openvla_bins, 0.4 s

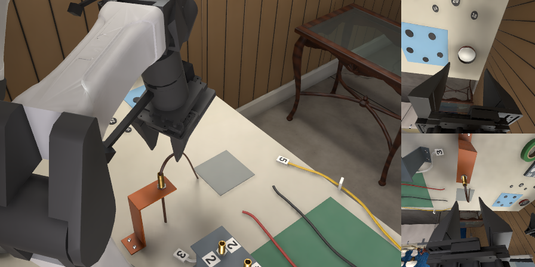R -56 25 679, 12 52 84, -86 -37 35, 45. L -205 -231 1057, 4 72 69, -57 -55 61, 75. Camera 649, -1 -74 -67

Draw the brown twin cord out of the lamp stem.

133 138 149 128 129 128 153 128 128 128 128 128 128 255
